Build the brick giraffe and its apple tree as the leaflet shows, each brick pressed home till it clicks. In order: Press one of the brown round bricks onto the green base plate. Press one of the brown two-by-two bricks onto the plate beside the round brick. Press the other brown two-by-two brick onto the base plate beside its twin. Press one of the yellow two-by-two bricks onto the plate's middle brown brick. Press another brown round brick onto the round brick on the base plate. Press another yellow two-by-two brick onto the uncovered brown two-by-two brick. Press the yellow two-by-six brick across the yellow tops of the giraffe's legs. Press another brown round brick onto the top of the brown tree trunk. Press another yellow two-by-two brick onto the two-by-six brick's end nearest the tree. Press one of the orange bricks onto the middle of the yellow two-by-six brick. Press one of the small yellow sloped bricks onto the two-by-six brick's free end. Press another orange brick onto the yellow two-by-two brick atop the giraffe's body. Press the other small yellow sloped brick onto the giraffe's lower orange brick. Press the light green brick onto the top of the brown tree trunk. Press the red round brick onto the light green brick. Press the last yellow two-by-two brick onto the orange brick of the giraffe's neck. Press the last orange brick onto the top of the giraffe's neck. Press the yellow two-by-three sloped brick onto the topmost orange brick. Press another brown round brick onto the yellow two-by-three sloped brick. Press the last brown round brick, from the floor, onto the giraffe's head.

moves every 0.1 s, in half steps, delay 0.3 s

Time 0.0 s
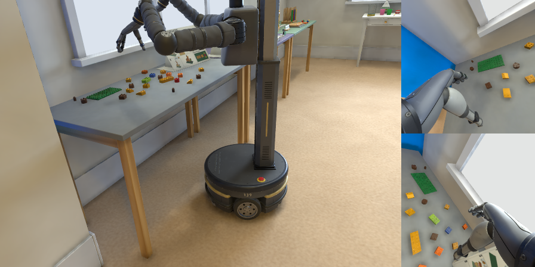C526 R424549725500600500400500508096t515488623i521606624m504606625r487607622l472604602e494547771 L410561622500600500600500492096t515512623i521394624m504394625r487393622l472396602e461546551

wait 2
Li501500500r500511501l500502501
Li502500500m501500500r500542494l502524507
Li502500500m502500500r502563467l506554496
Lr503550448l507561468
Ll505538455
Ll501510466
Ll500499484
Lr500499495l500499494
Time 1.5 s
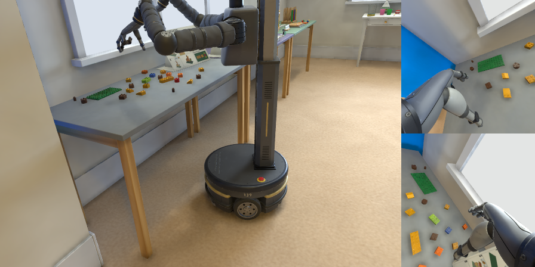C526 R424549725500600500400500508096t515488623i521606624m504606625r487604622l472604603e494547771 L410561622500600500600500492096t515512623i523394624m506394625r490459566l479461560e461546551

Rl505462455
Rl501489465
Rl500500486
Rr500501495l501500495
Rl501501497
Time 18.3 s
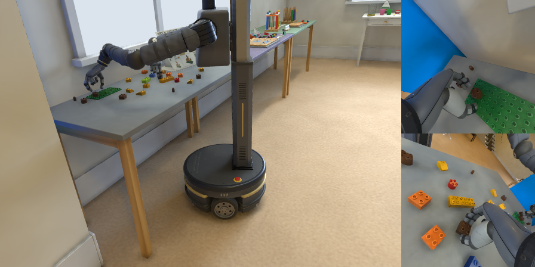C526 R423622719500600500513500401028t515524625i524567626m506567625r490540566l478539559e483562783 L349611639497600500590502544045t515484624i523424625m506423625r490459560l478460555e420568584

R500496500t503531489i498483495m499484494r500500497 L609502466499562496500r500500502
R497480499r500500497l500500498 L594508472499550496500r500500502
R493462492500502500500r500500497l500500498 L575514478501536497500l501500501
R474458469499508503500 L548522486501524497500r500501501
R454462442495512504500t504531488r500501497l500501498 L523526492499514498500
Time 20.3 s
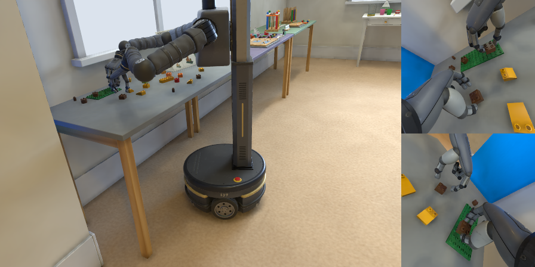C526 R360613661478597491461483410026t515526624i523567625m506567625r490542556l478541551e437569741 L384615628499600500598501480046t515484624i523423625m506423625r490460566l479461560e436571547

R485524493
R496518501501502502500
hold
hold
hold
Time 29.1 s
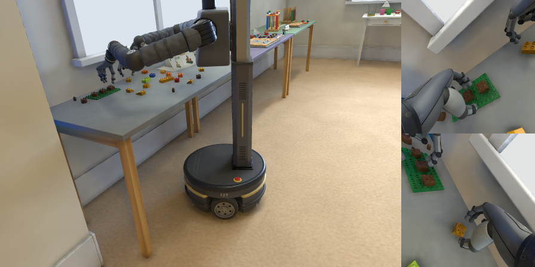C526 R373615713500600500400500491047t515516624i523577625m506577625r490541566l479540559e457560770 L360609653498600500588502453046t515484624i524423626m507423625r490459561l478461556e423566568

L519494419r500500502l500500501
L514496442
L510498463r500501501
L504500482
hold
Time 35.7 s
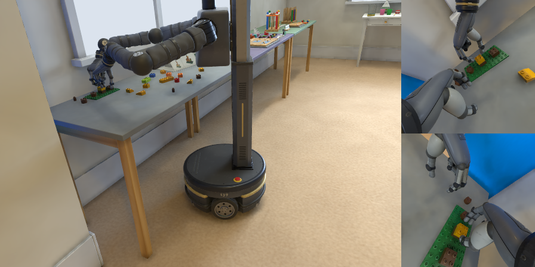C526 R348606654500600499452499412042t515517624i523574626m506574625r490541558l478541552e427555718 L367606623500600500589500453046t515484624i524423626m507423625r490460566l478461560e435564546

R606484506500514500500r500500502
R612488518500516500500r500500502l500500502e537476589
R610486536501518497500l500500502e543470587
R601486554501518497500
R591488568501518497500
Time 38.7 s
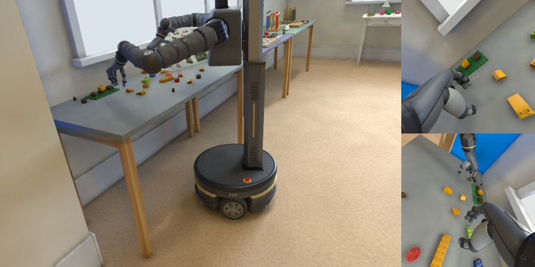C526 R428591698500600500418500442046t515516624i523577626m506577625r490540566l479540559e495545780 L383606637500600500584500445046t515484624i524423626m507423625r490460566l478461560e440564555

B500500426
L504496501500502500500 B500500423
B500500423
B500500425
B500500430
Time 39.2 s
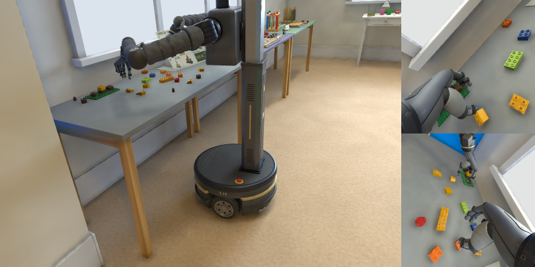C526 R444591725500600500406500466046t515516624i523577626m506577625r490540566l479540559e532545787 L385607677500600500567500425046t515484624i524423626m507423625r490460566l478461560e419564584

B500500435
B500500443
B500500452
L497500499 B500500462
L497500497 B500500474
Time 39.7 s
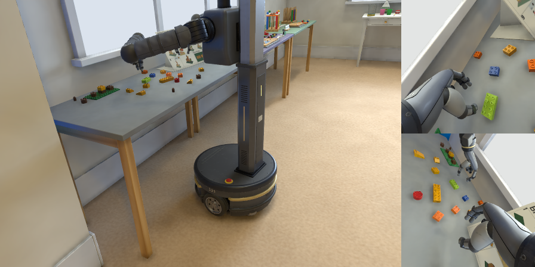C526 R468591747500600500400500492046t515516624i523577626m506577625r490540566l479540559e568545784 L399606717500600500544500410046t515484624i524423626m507423625r490460566l478461560e407564617

R497500499 L499500496500498500500 B500500486
R497500497500498500500 L499500496
hold
hold
hold
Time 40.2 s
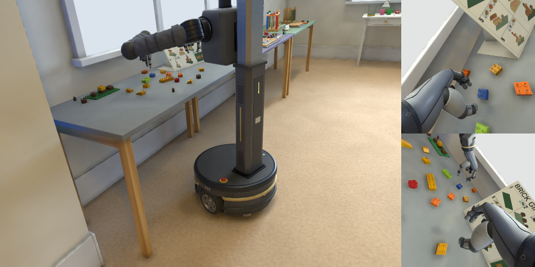C526 R479591754500600500400500502046t515516624i523577626m506577625r490540566l479540559e579545781 L407606731500600500535500406046t515484624i524423626m507423625r490460566l478461560e405564628

hold
L519500493
L540500488500498500500
L564500482500496500500
L584502475500494500500
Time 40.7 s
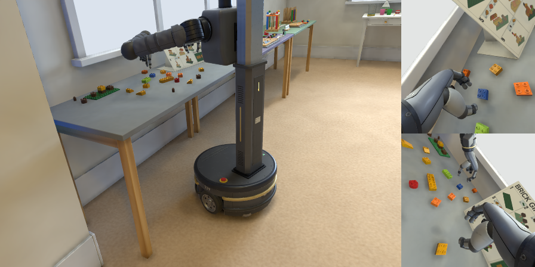C526 R479592754500600500400500502046t515516624i523577626m506577625r490540566l479540559e579545781 L408606730500600500535500406046t515484624i524423626m507423625r490460566l478461560e405564628

L600502470500494500500
L610502468500492500500
L613502467500492500500e508514529
L614502469497492499500e507514540
L612500470497490499500e513518555
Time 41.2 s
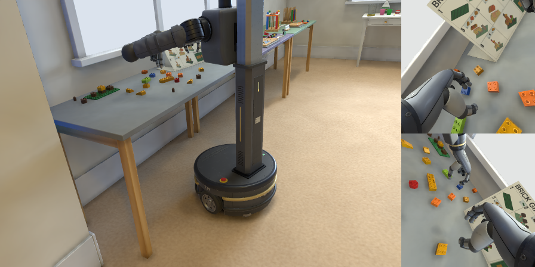C526 R479591753500600500400500502046t515516624i523577626m506577625r490540566l479540559e579545781 L431607723500600500540501408046t515484624i524423626m507423625r490460566l478461560e406567628

L612502468500490500500
L612502468500490500500
L612502468497492499500
L608504469497492499500e544516595
L600506472500494500500e543486599
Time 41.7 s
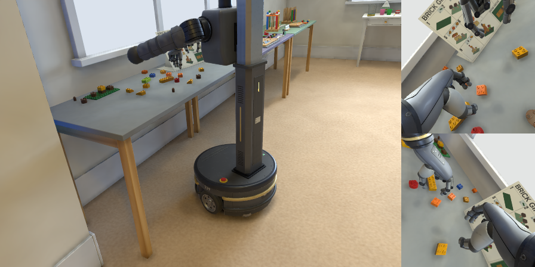C526 R479591753500600500400500502046t515516624i523577626m506577625r490540566l479540559e579545781 L462607715500600501548501412046t515484624i524423626m507423625r490460566l478461560e411574643

L581516478500496500500e536472587
L558528484498496501500e531474565
L532532489e516476539
L511528496499498498500e506478517
L502518499e498486505
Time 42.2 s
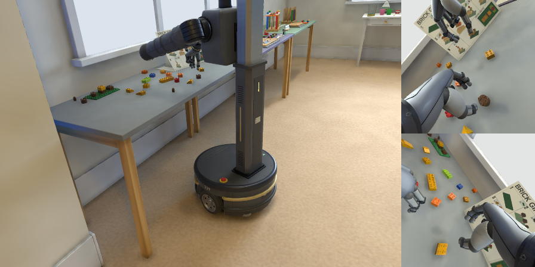C526 R479591754500600500400500502046t515516624i523577626m506577625r490540566l479540559e579545781 L487612708499600500553501415046t515484624i524423626m507423625r490460566l478461560e422572667

hold
hold
hold
L503518501t500495501i499506500m499505501
L505538502
L504538501i500506500m500505500
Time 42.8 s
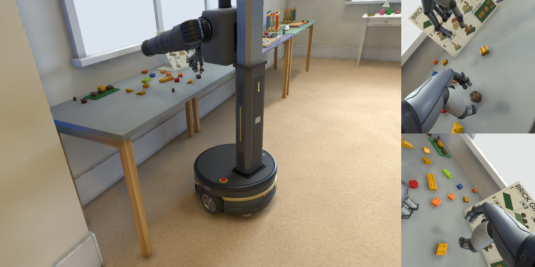C526 R479591753500600500400500502046t515516624i523577626m506577625r490540566l479540559e579545781 L488615707500600500554500416046t515484624i524423626m507423625r490460566l478461560e422569669

L502526499t500495500i500506500m500506500
Lt500495500i500506500m500506500
Lt500494500i500506500m500506500
L500500500t500494500i500506500m500506500
Lt500500499i500506499m500501499
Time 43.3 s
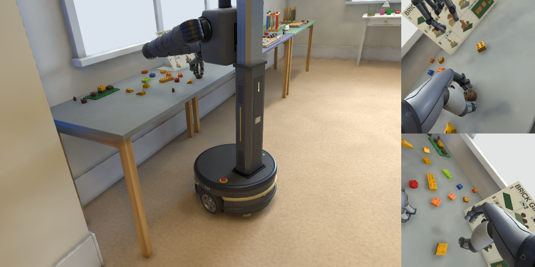C526 R479591753500600500400500502046t515516624i523577626m506577625r490540566l479540559e579545781 L488622708500600500554500416031t515477625i524431626m506431626r490460566l478461560e423573668

Lt500492498i500503499m500505498
L499502498500502500500t501478494i499508497m500510496r500500498l501499498
Lt503467489i498512496m499514494r500500497
L500496500t503469489r500500497l501500497
L500478500500498500500i498513496m499515494r500500497l501500497
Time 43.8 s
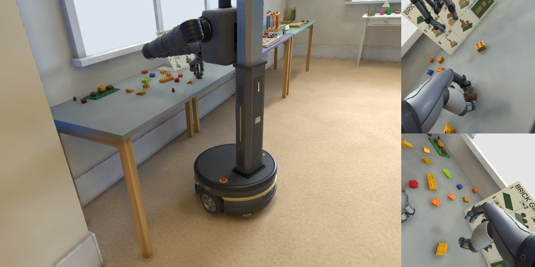C526 R479591753500600500400500502046t515516624i523577626m506577625r490540566l479540559e579545781 L488622708500600500554500416025t515476625i524437625m506434626r490460566l478461560e423573668

L496458499500494500500t503472490r500500497
L473438495499484498500i497514495r500500497l500500498e484452501
L446432491499476498500t502472490r500500497l500500498e463410490
L414454483501470496500t502470489m500516493l500500498e446390455
L388480477501464496500t502472490i498513495m500515494r500499497l500499498e434420413
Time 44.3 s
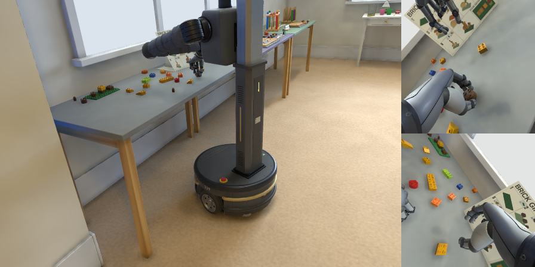C526 R479592754500600500400500502046t515516624i523577626m506577625r490540566l479540559e579545781 L487616707501600500556500417023t516473624i525437625m506434626r490460561l479460555e421568669

L378494470500460494500t501476492i498511496m500513495l500499498e439462384
L379498463500458494500e454486378
L381500457501456496500r499499499l500499499e463490375
L384500451501454496500l500499499e476492377
L386500446502452495500e486494376
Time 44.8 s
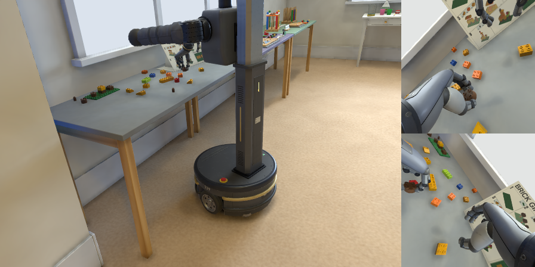C526 R479591753500600500400500502046t515516624i523577626m506577625r490540566l479540559e579545781 L461608701505600501580497440023t515473624i524437625m506434626r490459557l479459552e406551645

L389500443502450495500r500498499e495494381
L390500441502450495500e506496390
L390500441503450497500e511490399
L392502438503448497500
L392500438505448496500
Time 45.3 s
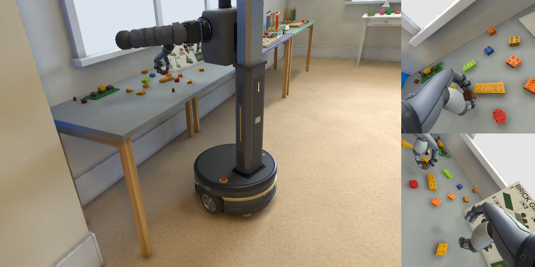C526 R479591753500600500400500502046t515516624i523577626m506577625r490540566l479540559e579545781 L426608686510599507598492485023t515473624i523437625m506434626r490457556l478458551e403549611

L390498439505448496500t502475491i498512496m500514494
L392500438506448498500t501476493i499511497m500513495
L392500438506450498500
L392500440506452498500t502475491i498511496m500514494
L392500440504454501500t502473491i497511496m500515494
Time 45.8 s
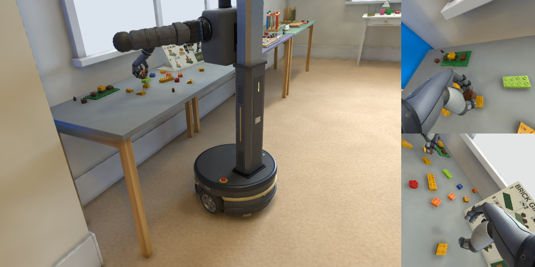C526 R479591753500600500400500502046t515516624i523577626m506577625r490540566l479540559e579545781 L399608671508598515595488528023t515473624i523437625m506434626r490457556l478458551e409548590

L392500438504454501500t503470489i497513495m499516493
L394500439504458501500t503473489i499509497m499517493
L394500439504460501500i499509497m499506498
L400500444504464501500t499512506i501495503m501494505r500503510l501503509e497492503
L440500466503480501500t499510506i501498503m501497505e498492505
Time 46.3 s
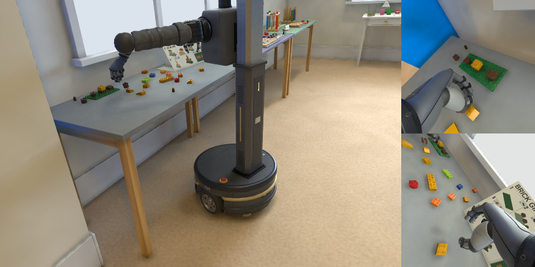C526 R479591753500600500400500502046t515516624i523577626m506577625r490540566l479540559e579545781 L369608654502597523573483566000t516454619i522445622m506447620r490457556l478458551e412548583

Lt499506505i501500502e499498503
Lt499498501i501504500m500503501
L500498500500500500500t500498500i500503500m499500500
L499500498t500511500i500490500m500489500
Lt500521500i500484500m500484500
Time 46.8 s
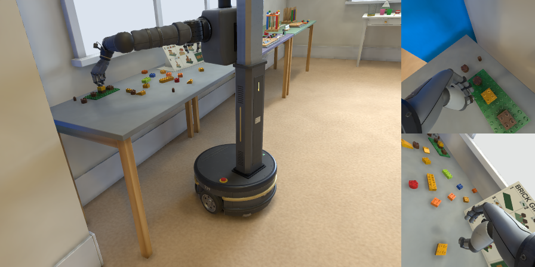C526 R479592753500600500400500502046t515516624i523577626m506577625r490540566l479540559e579545781 L353608645497597525559482579002t515462625i524444626m507445625r490460566l479462560e411547584

Lt500522500i500480500m500480500
Li500486500
hold
hold
hold
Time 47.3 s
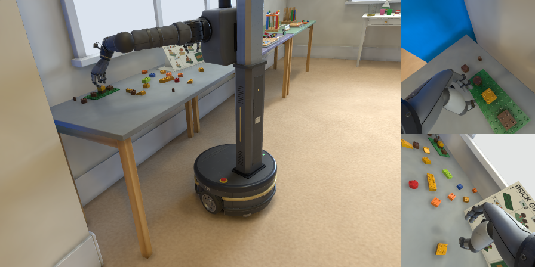C526 R479591753500600500400500502046t515516624i523577626m506577625r490540566l479540559e579545781 L353608645497597525559481579038t515480625i524428626m506427625r490460566l479461560e411547584

hold
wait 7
L518500502498502501500
L537500504496504499500
L561500504491508499500
L580502504487512498500
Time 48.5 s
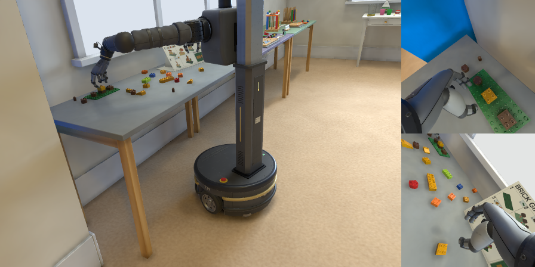C526 R479591753500600500400500502046t515516624i523577626m506577625r490540566l479540559e579545781 L353608645497597525559482579046t515484625i524423626m506423625r490460566l479461560e411547584

L596504507483516500500
L604504508481520500500
L602504507480520498500
L593506506482518498500
L579514507487514500500
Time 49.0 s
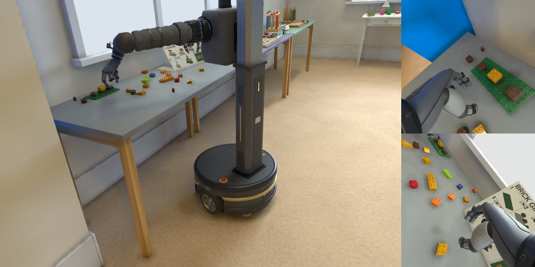C526 R479591753500600500400500502046t515516624i523577626m506577625r490540566l479540559e579545781 L373609646499599514567491573046t515484625i524423626m506423625r490460566l479461560e413548581

L561520504489510499500
L537524502493506498500
L515524501497504499500
L504516501
Le498492505
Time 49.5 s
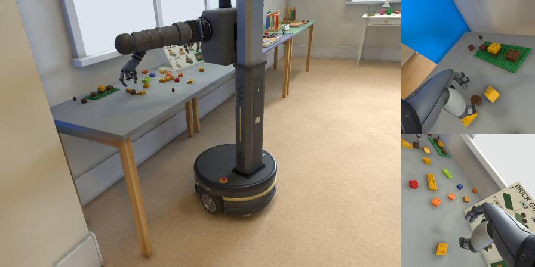C526 R479591753500600500400500502046t515516624i523577626m506577625r490540566l479540559e579545781 L395612647500600501577500564046t515484625i524423626m506423625r490460566l479461560e411550584

hold
hold
hold
hold
L494512496498500501500t500494500i500506500m500505500
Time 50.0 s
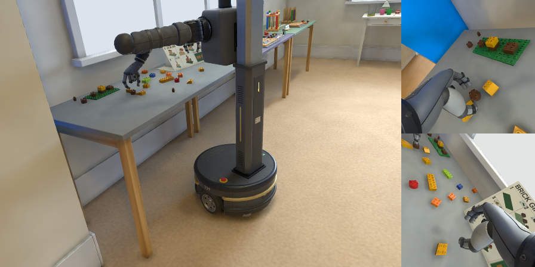C526 R479591753500600500400500502046t515516624i523577626m506577625r490540566l479540559e579545781 L396615647500600500577500563046t515484625i524423626m506423625r490460566l479461560e411549585

L489526493
L492534494t500494500i500506500m500505500
L499536496t500495500i500506500m500505500
L500524500t500496500i500506500m500505500
Lt500496500i500506500m500505500
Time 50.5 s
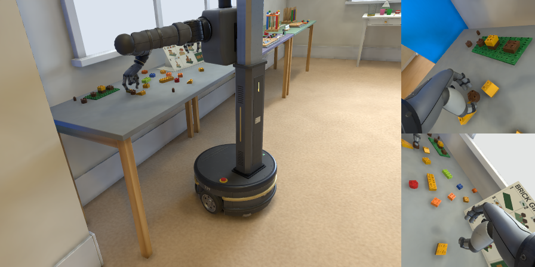C526 R479591753500600500400500502046t515516624i523577626m506577625r490540566l479540559e579545781 L394620646500600499577500563035t515479625i524429626m506428625r490460566l479461560e411550585

Lt500495500i500506500m500505500
Lt500499500i500502500m500501500
Lt501487497i499506498m500505498r500500499l500499499
Lt502475491i498512495m500510495r500500497l501500497
Lt504466487i497516494m500515494l501500497
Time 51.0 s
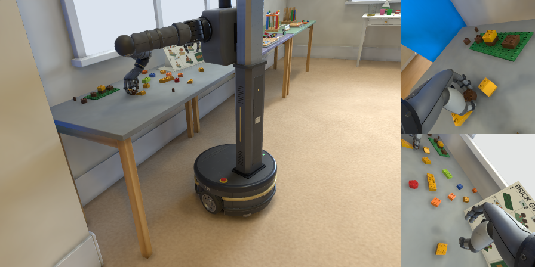C526 R479591753500600500400500502046t515516624i523577626m506577625r490540566l479540559e579545781 L394623646500600499577501563027t515476625i524435626m506433626r490460566l479461560e411551586

L500496500t503468488i497516494m499515494r500500497l501500497
L499478498502498499500i497517494m499516494r500500497l501500497
L494456500503496501500
L472438504506490500500r500500497l500500498
L444434509510486499500
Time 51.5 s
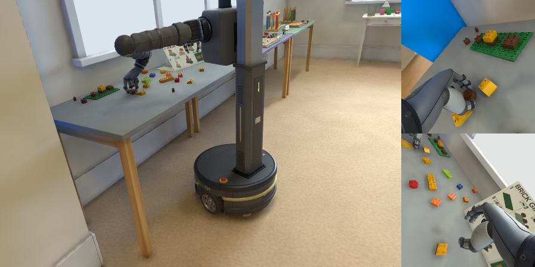C526 R479592753500600500400500502046t515516624i523577626m506577625r490540566l479540559e579545781 L394621646500600500577500564023t515473624i524436625m505434625r490460562l479461556e411551585

L411456512513482500500t504468487r500499497l500499498
L387484510515478501500
L377498498518476502500
L378500483518476502500t503469488r500499499l500499499
L385500468517476505500
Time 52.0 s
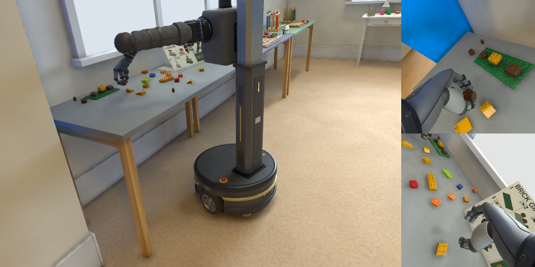C526 R479591753500600500400500502046t515516624i523577626m506577625r490540566l479540559e579545781 L376608648499600510567493574023t515473624i524436625m506434625r490460558l479460553e411548585

L394502456515480506500e497494503
L411508457512484504500r499499499l500499499
L431512465508488504500
L461520478505494502500
L482524491
